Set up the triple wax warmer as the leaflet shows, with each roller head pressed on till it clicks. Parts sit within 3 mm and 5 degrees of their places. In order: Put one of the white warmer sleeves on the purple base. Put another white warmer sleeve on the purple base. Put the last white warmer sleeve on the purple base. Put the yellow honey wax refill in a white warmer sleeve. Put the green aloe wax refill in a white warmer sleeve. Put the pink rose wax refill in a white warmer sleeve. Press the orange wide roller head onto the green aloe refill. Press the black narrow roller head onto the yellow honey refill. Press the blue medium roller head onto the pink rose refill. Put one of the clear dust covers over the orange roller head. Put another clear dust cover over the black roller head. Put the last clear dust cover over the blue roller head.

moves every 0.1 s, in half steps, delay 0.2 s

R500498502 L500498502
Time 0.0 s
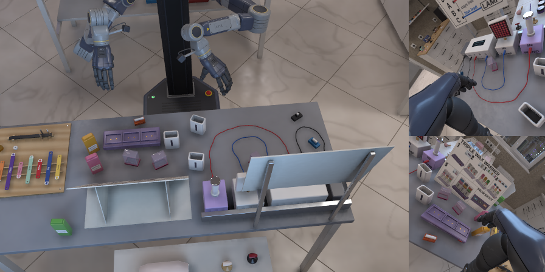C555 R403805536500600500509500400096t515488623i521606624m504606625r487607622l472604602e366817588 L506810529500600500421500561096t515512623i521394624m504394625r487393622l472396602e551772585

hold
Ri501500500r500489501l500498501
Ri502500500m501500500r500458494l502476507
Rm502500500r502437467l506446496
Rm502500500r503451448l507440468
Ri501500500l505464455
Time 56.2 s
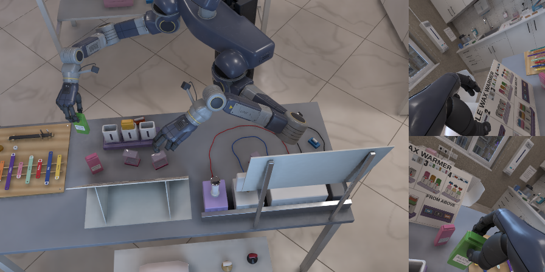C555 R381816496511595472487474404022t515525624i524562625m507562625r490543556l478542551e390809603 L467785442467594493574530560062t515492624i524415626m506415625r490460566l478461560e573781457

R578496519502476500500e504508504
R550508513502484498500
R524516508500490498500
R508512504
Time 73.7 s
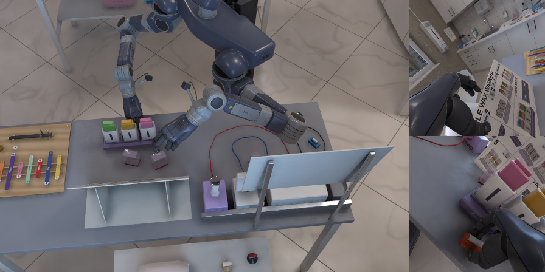C555 R423871528500600500532500405022t515525625i524562626m506563625r490541566l479539559e407823629 L467785442467594492574531560062t515492624i524415626m506415625r490460566l478461560e573781457

Rt503530489i497485494r500500497l501500497
Rt504530489i498483494m499487494r500500497
Rr500500497l501501498
Rr500500497l500500498
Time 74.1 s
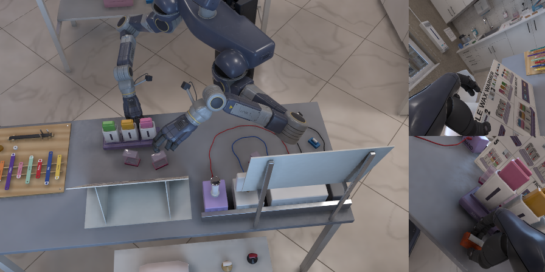C555 R423871528500600500532500405020t515527624i523562626m506563625r490541562l479539556e407823630 L467785442467594492574531560062t515492624i524415626m506415625r490460566l478461560e573781457

hold
R502496502r500500497l500500498
R502484502
R500468502
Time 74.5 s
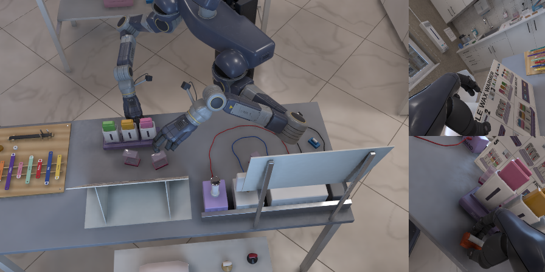C555 R423871528500600500532500405020t515527624i525561626m505563625r491540559l479539553e407823630 L467785442467594492574531560062t515492624i524415626m506415625r490460566l478461560e573781457

R498444500500504500500r499501499l500501499e480478494
R498422498500508500500e472470490
R496406494500508500500e466464482
R490398488500508500500i496483494r500501499l500501499e462458472
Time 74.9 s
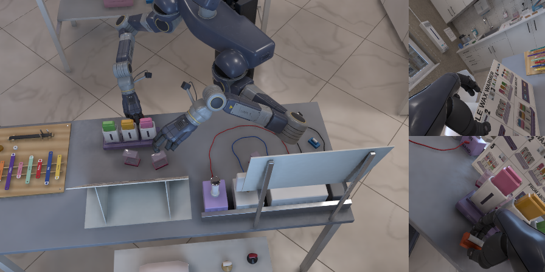C555 R423859528500600499529500404020t515527624i525561626m505563625r490541557l479540552e403819629 L467785442467594492574531560062t515492624i524415626m506415625r490460566l478461560e573781457

R482398482500510500500e458450464
R476402472500510500500e455446457
R464414458500510500500r500502499e457446449
R451428447500510500500
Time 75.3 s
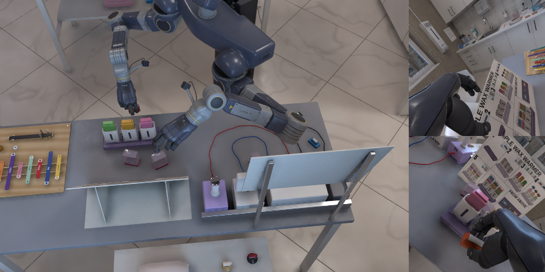C555 R420840525500600499523499403020t515527624i524562626m505563625r490542556l478541551e394808621 L467785442467594492574531560062t515492624i524415626m506415625r490460566l478461560e573781457

R441450435500510500500
R437470429500510500500
R439488431500508500500e485478442
R445502441498508502500
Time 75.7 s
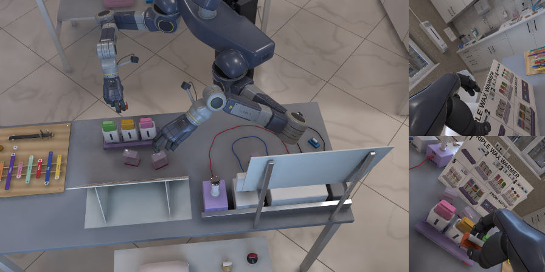C555 R408826511500600500516500401020t515527624i524562626m505563625r490543556l478541551e388799607 L467785442467594492574531560062t515492624i524415626m506415625r490460566l478461560e573781457

R466516466498506502500
R486524488
R496516500
hold
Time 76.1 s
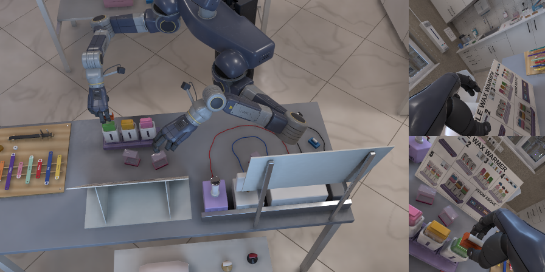C555 R399828500500600500511500401020t515527624i524562626m505563625r490543556l478541551e387799600 L467785442467594492574530560062t515492624i524415626m506415625r490460566l478461560e573781457

hold
hold
R500506502498502498500
R498510502498504494500
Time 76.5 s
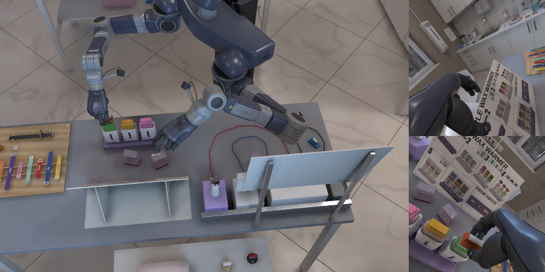C555 R398829500500600499511499401020t515527624i524562626m505563625r490543556l478541551e387799600 L467785442467594492574531560062t515492624i524415626m506415625r490460566l478461560e573781457

R498510502498504494500
R498510502498504494500
R500510504500502496500
R502508504
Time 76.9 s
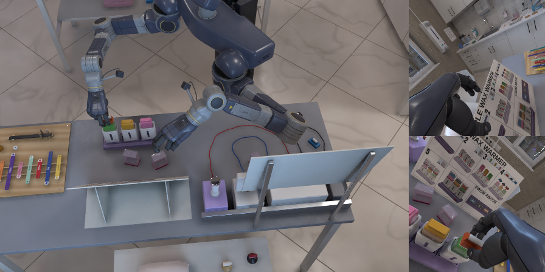C555 R398831500504600498508498400020t515527624i524562626m505563625r490543556l478541551e388802601 L467785442467594492574531560062t515492624i524415626m506415625r490460566l478461560e573781457

R502508502
R502510502
R502512502
R500514502
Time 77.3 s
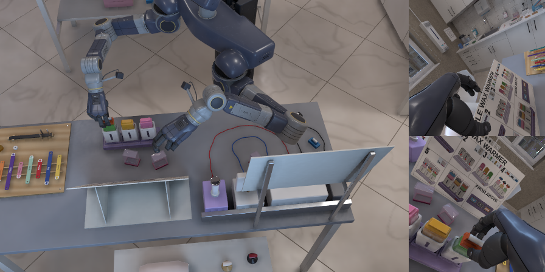C555 R398833500504600498508498400020t515527624i524562626m505562625r490543556l478541551e388803602 L467784442467594492574531560062t515492624i524415626m506415625r490460566l478461560e573781457

R500516502
R500518502
R500516502i497482493m500488495
R500514504
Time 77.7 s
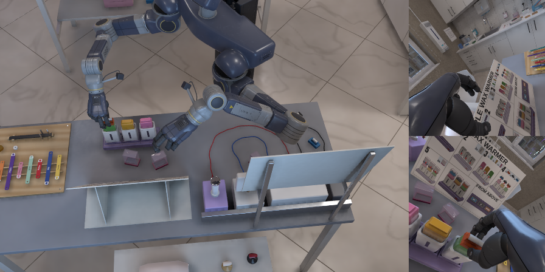C555 R398834500504600498508498400020t515527624i524561626m505562624r490543556l478541551e389804602 L467784442467594492574531560062t515492624i524415626m506415625r490460566l478461560e573781457

hold
hold
R502508502
R502504502e498494500
R502504502
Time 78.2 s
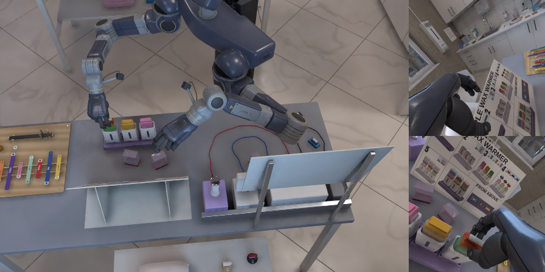C555 R398834500504600498508498400020t515527624i524561626m506562624r490543556l478541551e389804602 L467785442467594492574531560062t515492624i524415626m506415625r490460566l478461560e573781457

hold
R502504504
hold
R500500502
hold
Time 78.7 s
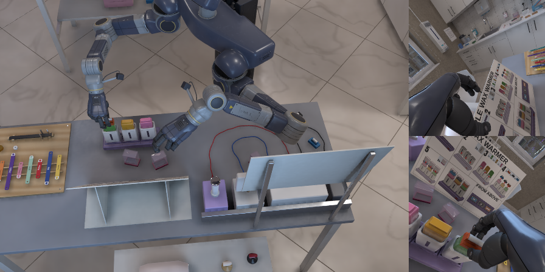C555 R398834500504600499508498400020t515527624i524561626m506562625r490543556l478541551e388803602 L467785442467594492574531560062t515492624i524415626m506415625r490460566l478461560e573781457

hold
R502500502
R500498502
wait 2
R502500502
Rt505529490m500489496
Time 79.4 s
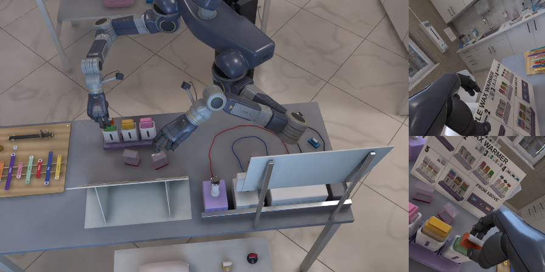C555 R398834500504600499508498400020t515527624i525561626m506563625r490543556l478541551e388803602 L467785442467594492574531560062t515492624i524415626m506415625r490460566l478461560e573781457

Rt502514496i498492497m500495498
R502504502t500499500i500501500m499500500
Rt500498500i500502500m499501500
R500504504t500498500i500503500m500503500
Rt500497500i500504500m500504500
Rt500493500i500511500m500509500r500498502l500499501
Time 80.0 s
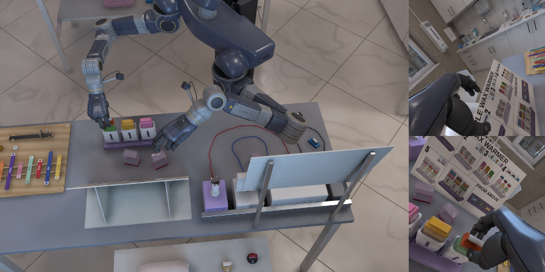C555 R398835500504600499508498400026t515524624i524564626m506565625r490543556l478541551e388803602 L467785442467594492574531560062t515492624i524415626m506415625r490460566l478461560e573781457

R502498502t500490500i500514500m500512501r500499504l500499503
Rt500493500m501510500r500498507l501498506
Rt500497500i499505499
Rr500500503l500500503
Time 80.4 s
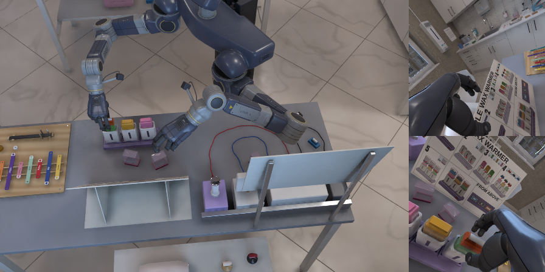C555 R398835500504600499508498400048t514515625i524578626m506577625r490541561l479539555e388804602 L467785442467594492574531560062t515492624i524415626m506415625r490460566l478461560e573781457

Rr500500502l500500503
Rr500499503l500500502
hold
R500498502l500500501
R500494502
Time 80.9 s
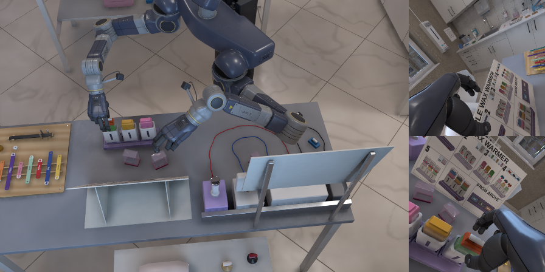C555 R398835500504600499508498400049t514515625i523579625m507578625r490540565l478539559e388803602 L467785442467594492574531560062t515492624i524415626m506415625r490460566l478461560e573781457

R502488502
R502478502
R500468502
R496456510498504500500
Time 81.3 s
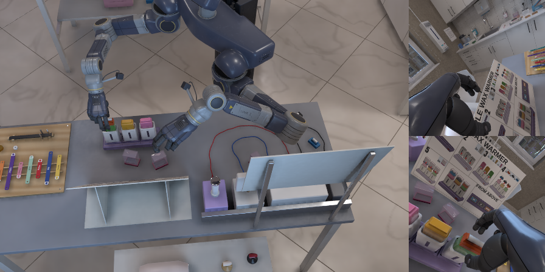C555 R398832500504600498508498400049t514515625i523579625m507578625r490540566l478539560e388802602 L467785442467594492574531560062t515492624i524415626m506415625r490460566l478461560e573781457

R490440522496512498500
R478442540494522498500e498476540
R465456558492530498500e507490564
R459468570490534496500e517506576
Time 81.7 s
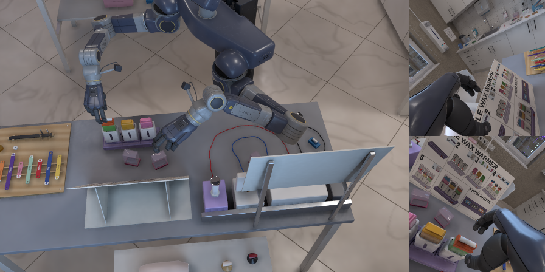C555 R395821504505600495499495400049t514515625i523579625m507578625r490540566l478539560e387798606 L467785442467594493574530560062t515492624i524415626m506415625r490460566l478461560e573781457

R457474573490536496500e523512580
R457480573490536498500e527510574
R457484573490536500500e531514570
R457484573490536500500e535516566
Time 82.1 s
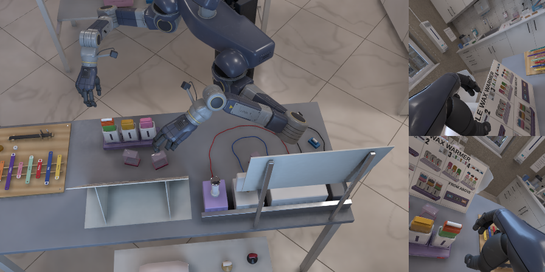C555 R386815519504599486472488405049t514515625i523579625m507578625r490540566l478539560e392799623 L467785442467594492574531560062t515492624i524415626m506415625r490460566l478461560e573781457

R457484573490536502500e539514562
R457486573490534502500e541514556
R459488572490534502500e543516553
R459488572492536504500
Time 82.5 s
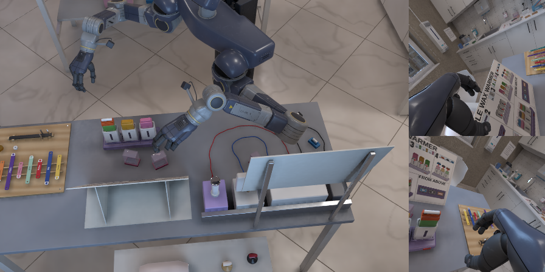C555 R375812535498597477447480418049t514515625i523579625m507578625r490540566l478539560e401803637 L467784442467594492574531560062t515492624i524415626m506415625r490460566l478461560e573781457

R459488572492536504500
R461488568492534504500
R465488562492530504500
R471490550494524504500
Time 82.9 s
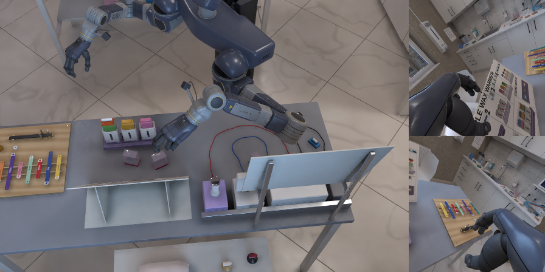C555 R365809552488595472426472439049t514515625i523579625m507578625r490540566l478539560e410807646 L467784442467594492574531560062t515492624i524415626m506415625r490460566l478461560e573781457

R480494534498516504500e516500516
R488496520500508502500
hold
hold
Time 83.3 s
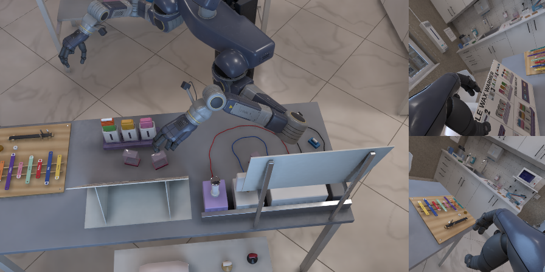C555 R360807558483594471421469447049t514515625i523579625m507578625r490540566l478539560e414808650 L467785442467594492574531560062t515492624i524415626m506415625r490460566l478461560e573781457

hold
hold
hold
R504500500
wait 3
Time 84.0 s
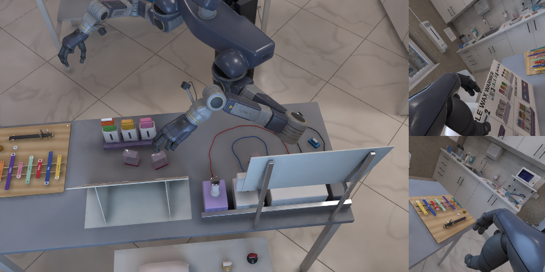C555 R360808558483594471421470447049t514515625i523579625m507578625r490540566l478539560e414808650 L467785442467594492574531560062t515492624i524415626m506415625r490460566l478461560e573781457

B499499503
R502498502 B498495509
B495490519
B493485528
B491480537
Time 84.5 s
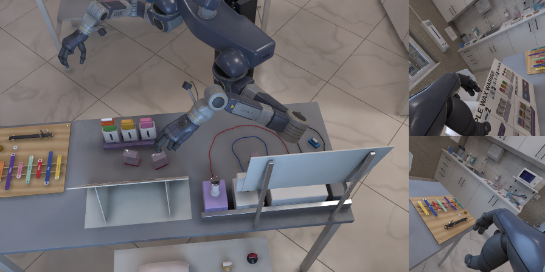C555 R360808555484594471423470444049t514515625i523579625m507578625r490540566l478539560e411808649 L471785443468594491571530563062t515492624i524415626m506415625r490460566l478461560e576781461

B489475545
B487471553
B486468560
B485465565
